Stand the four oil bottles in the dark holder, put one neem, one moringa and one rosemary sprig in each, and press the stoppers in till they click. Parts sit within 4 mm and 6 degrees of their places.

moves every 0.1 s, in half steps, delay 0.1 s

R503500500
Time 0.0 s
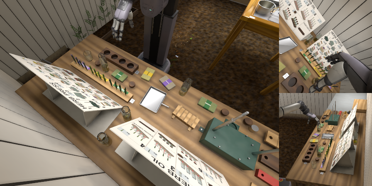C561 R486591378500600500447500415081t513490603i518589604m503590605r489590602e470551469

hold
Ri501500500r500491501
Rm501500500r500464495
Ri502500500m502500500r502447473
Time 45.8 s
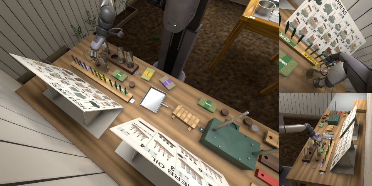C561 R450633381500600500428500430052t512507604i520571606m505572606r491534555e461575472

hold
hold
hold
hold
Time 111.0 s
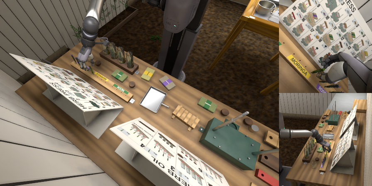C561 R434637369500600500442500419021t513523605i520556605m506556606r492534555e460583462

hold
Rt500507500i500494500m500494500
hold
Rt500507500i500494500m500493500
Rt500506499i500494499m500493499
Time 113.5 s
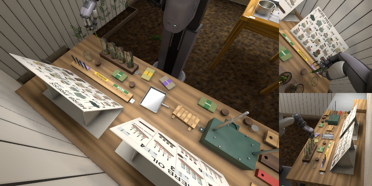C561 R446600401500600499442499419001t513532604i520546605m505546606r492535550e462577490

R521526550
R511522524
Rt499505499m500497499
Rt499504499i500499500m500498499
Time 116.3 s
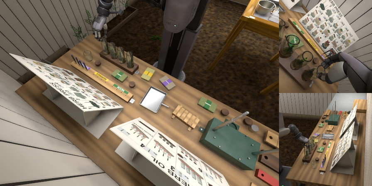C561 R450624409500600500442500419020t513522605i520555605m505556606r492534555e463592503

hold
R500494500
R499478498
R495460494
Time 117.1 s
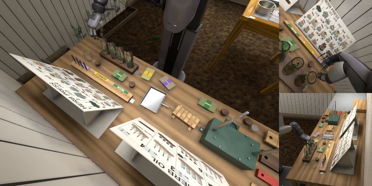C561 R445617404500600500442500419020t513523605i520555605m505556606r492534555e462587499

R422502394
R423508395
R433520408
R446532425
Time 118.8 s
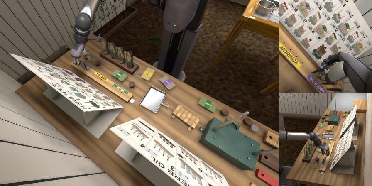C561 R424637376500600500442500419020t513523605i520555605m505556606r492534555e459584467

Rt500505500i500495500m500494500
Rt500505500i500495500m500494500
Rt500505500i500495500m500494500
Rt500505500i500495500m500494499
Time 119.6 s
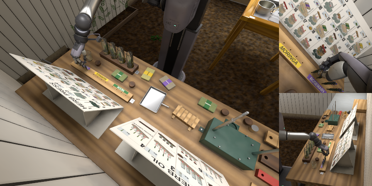C561 R424637376500600500442500419003t513529605i521544606m506546606r492534555e459584467

R503494500r500500497
R503476500t500505499
R503450500i499498499r500501498
R504416499t499504499
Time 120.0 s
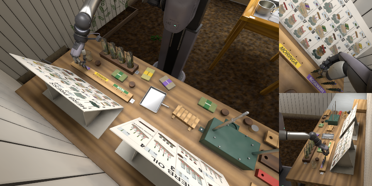C561 R424636376500600500442500419002t514531605i520546605m506546606r492534552e459584467

R513388500
R532378502
R555380505
R585398507
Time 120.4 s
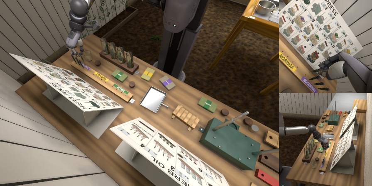C561 R427619376500600500442500419002t514531605i519546605m506546606r492535551e460579468

R607420510
R624444512
R632458513t498505499r500500499
R635466513t498506498
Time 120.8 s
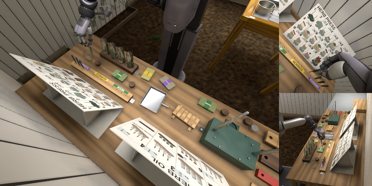C561 R444606378500600500442500419002t514531605i519546605m506546606r492535551e463572471

R638470514t498507498e513474510
R638472514r500500499
R637474512
R631482511t499506498m499496498
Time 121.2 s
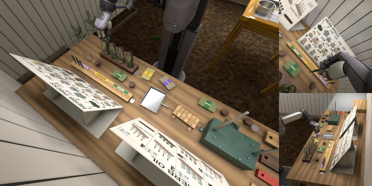C561 R466601380500600500442500419002t513531605i519546605m506546606r492535550e465567473

R623494510
R596514509
R566526507
R535526503
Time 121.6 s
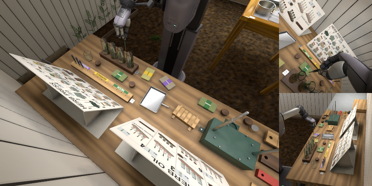C561 R485601382500600500441500419002t513532605i519546605m505546606r492535550e469561471

Rt498504499i500498500m500497499
R506506501
Rr500500501
Rt499505498
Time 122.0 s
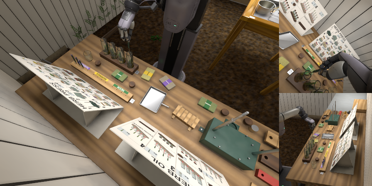C561 R488603382500600500442500419002t512531605i520546605m505546606r492535550e469561470

hold
R503510500
R501532502
R498562504
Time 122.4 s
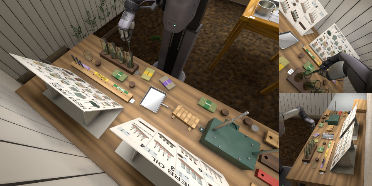C561 R488604382500600500442500419002t512531604i520546606m505546606r492535551e469561470

R495588504t499504499i500499499
R497594502
R498588504r500500501
R500564503
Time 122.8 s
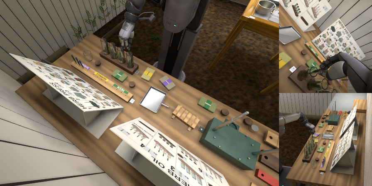C561 R487618383500600500442500419002t512531605i520546605m505546606r492535551e467565470

R501536502
hold
Rt500503499
hold
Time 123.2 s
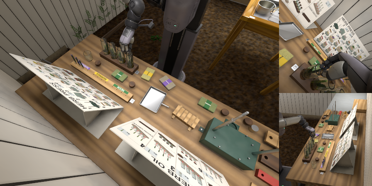C561 R486624383500600500442500419002t512531605i520546605m505546606r492535552e465567469

hold
Rt500502499m500499499
Rt499500500i500501500m500501500
Rt500499500i500502500m500502500
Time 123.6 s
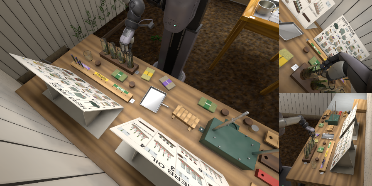C561 R486624383500600500442500419003t513530605i520546605m505546606r492535552e465567469

Rt500497500i500503500m500503500
Rt500496500i500504500m500504500
Rt500493500i500507500m500509500r500500501
Rm500507500r500499502
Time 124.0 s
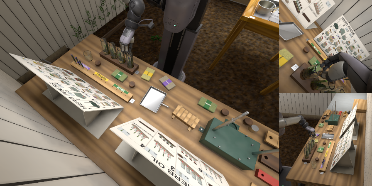C561 R486624383500600500442500419010t512527605i520550605m505550606r492535552e465567469

Rr500499503
Rt500499500i500502501
hold
Ri500501500r500500501
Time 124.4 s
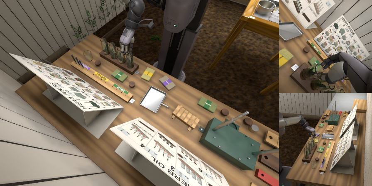C561 R486624383500600500442500419020t512523605i520555606m505556606r492534555e465567469

hold
R500486500
R494464499
R473442498
R442430497
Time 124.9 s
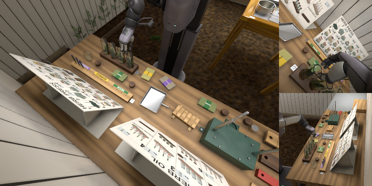C561 R486621383500600500442500419020t512523605i520556605m505556606r492534555e465566469

R408440496
R381464497
R365490497
R359504496
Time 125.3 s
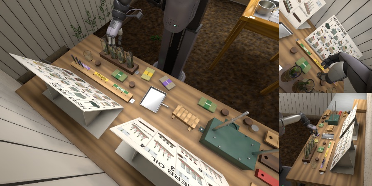C561 R470613383500600500442500419020t512523605i520556605m505556606r492534555e465568475

R358510494
R358512494
R358516494
R359518496
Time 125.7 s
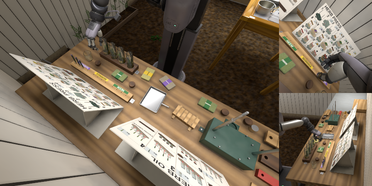C561 R447614382501600500442501419020t512523605i520556605m505556606r492534555e462573476

R372524496
R394532497
R419542497
R442552497
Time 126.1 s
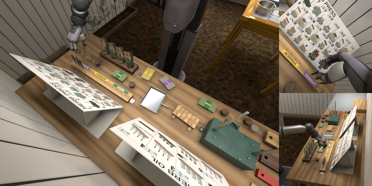C561 R425620381501600501442501419020t512523605i520556605m505556606r492534555e460578472

R458560498
R472566499
R484568500
R493564501
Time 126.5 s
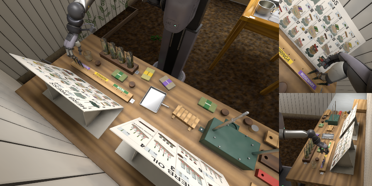C561 R419629381500600500442501419020t512523605i520556605m505556606r492534555e459581470

R498550501
R500528500
R503512500
hold
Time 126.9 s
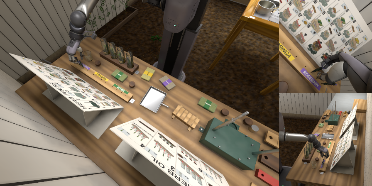C561 R418637381500600500442500419020t512523605i520556605m505556606r492534555e458584469

hold
hold
Rt500505500i500496500m500495500
Rt500506500m500494500
Rt500506500i500495500m500494500
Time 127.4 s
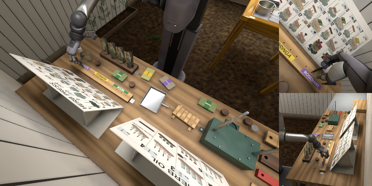C561 R418637381500600500442500419016t512525605i520554605m505554606r492534555e458584469

Rt500505500i500495500m500494499
Rt500505500i500495500m500494500
Rt500505500i500495500m500494500
Rt500503500m500495500
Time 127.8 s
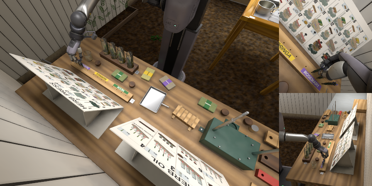C561 R418637381500600500442500419004t512531605i520549606m505546606r492534555e458584469

Rt501505498i499498499m500499499
R502494499t501507497i499498498m500500498r500500498
R502474499t501505498i499498499m500501499
R503446500r500500497
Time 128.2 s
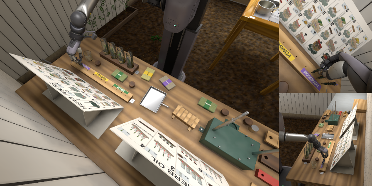C561 R418637381500600500442500419002t513533604i520549605m505545605r492534554e458584469

R508408501t500503499
R515382503m500499499r500501498
R539370508
R565376512e513462526
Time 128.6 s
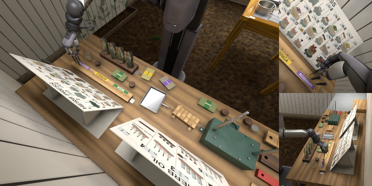C561 R420620381500600500442500419002t512532604i520549606m505545605r492535551e460578470

R598400517
R619424521t501504499i499496499m500499500r500500499
R632444526t501505499
R641458527
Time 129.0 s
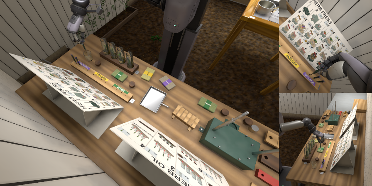C561 R437605384500600500442500419002t512532604i520548606m505545605r492535551e462573477

R643464527t501506498i499495498m500498499r500500499
R643468527
R641476527
R633490523
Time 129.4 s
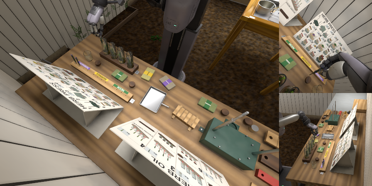C561 R457600388499600500442499419001t512533604i520548605m505545605r492535550e464570481

R606510518
R574526513
R541526506
hold
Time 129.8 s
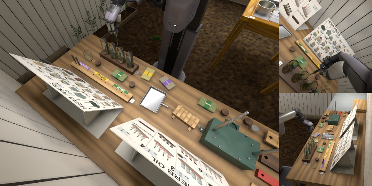C561 R474602391499600500441500419001t512533604i520548605m505545605r492535550e465567483

hold
hold
R503500500
hold
R502512499t502505499i499496499m500499501
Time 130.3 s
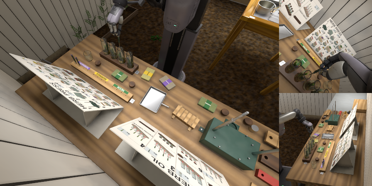C561 R475603391500600500442500419001t512533604i520548605m505545605r492535550e465567483

R502532496t502504499
R502560496r500500501
R498586501t501504499i499496499m500500499
R497596505i499497499
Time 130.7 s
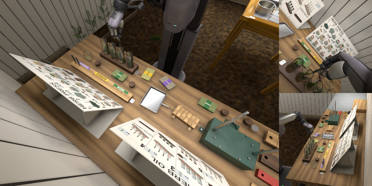C561 R475612391500600500442500419002t513532605i520548606m506545606r492535550e464570482

R496588508t500503499r500500501
R498564507
R499536506
Rt501503499r500500501
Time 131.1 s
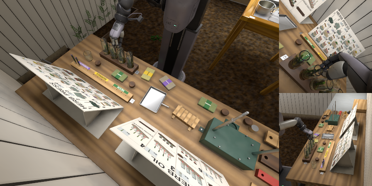C561 R474623392500600500442500419002t512532605i520548606m506545605r492535551e462573483

hold
R502500499i500497499
hold
Rt501502499i500498499
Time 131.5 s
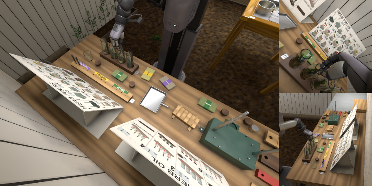C561 R474624392500600500442500419002t513532604i520548606m506545605r492535552e462574483

Rt500501500i499499500
Rt500499500i499501500m500501500
Rt500498500i499502500m500503500
Rt500496500i500503500m500504500
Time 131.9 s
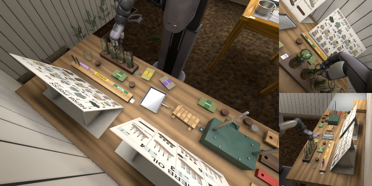C561 R474624392500600500442500419005t513531605i520550606m506546605r492535552e462574483

Rt500495500i500504500m500505500
Rt500493500i500506500m500508500r500500502
Rt500495500r500499502
Ri500502500r500499502
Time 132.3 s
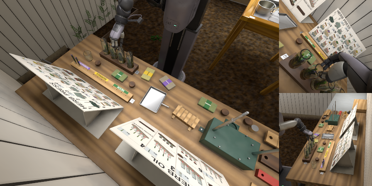C561 R474624392500600500442500419016t512525604i520554606m506553605r492535553e462574483

Rr500499502
hold
Rr500500501
R502494499
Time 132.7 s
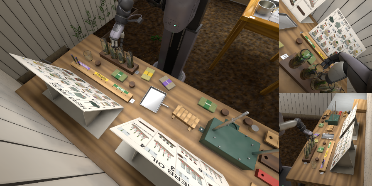C561 R474624392500600500442500419020t512523604i520556606m506556605r492533555e462574483

R497478500
R488460497
R455456495
R419462490
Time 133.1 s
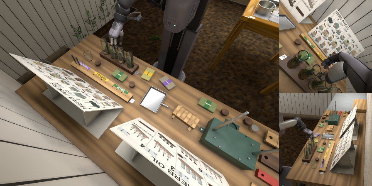C561 R472620392500600500442500419020t512523604i520556606m506556605r492533555e462573483

R386478488
R371490484
R365496484
R365498484e490520485
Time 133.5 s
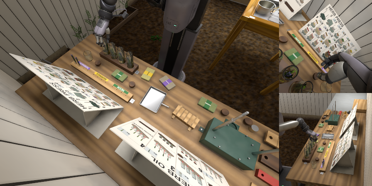C561 R452617390501600500442501419020t512523604i520556606m506556605r492534555e462576484

R366500485
R365500487
R366500485
R371502484
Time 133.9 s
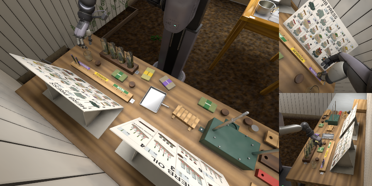C561 R429617387501600501442501419020t512523604i520556606m506556605r492534555e460578479

R390512487
R416526490
R449544494
R475558497
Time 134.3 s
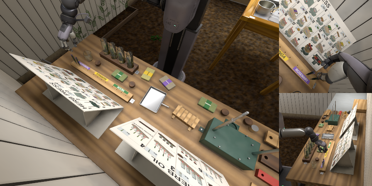C561 R414620385501600501442501419020t512523604i520556606m506556605r492534555e460579473

R492566499
R498568501498502501500
R502564499
R503558500
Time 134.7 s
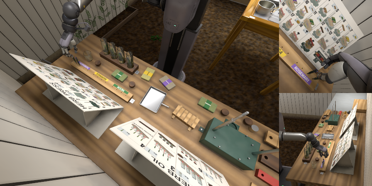C561 R412632385500600500441500419020t512523604i520556606m506556605r492534555e458584471

R503538500
hold
R503504500
R503500500
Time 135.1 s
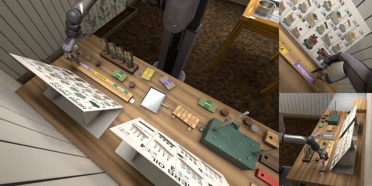C561 R412637385500600500441500419020t512523604i520556606m506556605r492534555e458585471

hold
hold
Rt500505500i500494499m500496500
hold
Rt500505500i500494500m500496500
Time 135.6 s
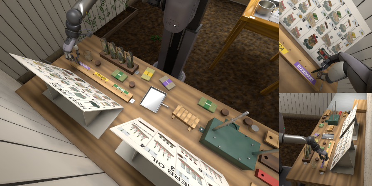C561 R412637385500600500441500419015t513525605i520553605m506554605r492534555e458586471

Rt500505500i500496500m500496500
Rt500505500i500496500m500496500
Rt500505500i500495500m500496500
Rt500500499i500499500m500495500
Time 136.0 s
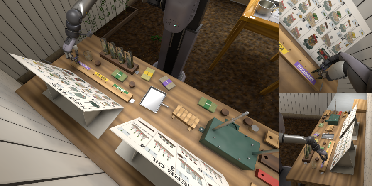C561 R412637385500600500441500419006t512530605i520548606m506549605r492534555e458586471

Rt500499499i500500499m500495500
Rm500495500
Rt501505499i500496499m500500499
Rt501508498i499495499m499500499r500500498
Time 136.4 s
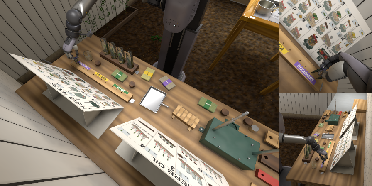C561 R412637385500600500441500419004t512529604i520548605m506543605r492534555e458586471

Ri499495499
R503486500t501506499i499495499r500500497
R503464500
R503430500t502505499r500500498
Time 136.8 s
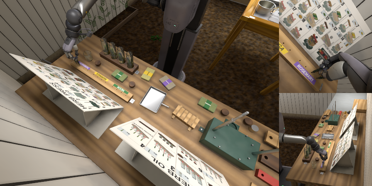C561 R412636385500600500441500419001t512532604i521547606m505544604r492534553e458585471

R508398501i498494498r500500498
R522380506
R543374512
R569386520r500501499
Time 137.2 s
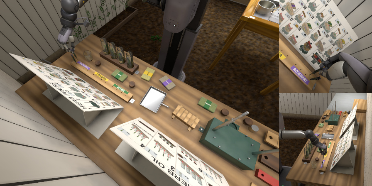C561 R413621386500600500441500419001t512532604i520547606m505544604r492534551e459581472

R593406528
R611430535
R624448538
R629458538
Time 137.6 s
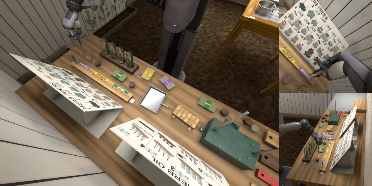C561 R431605391500600499441499419001t512532604i520547606m505544604r492535550e462575482

R632464539
R632472539
R629482538
R610500533502498499500
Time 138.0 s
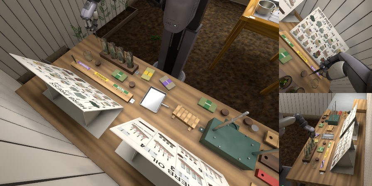C561 R452600397499600499441499419001t512532604i520547606m505544604r492535550e464574490

R583520524
R551526513
R525520506
R511510501
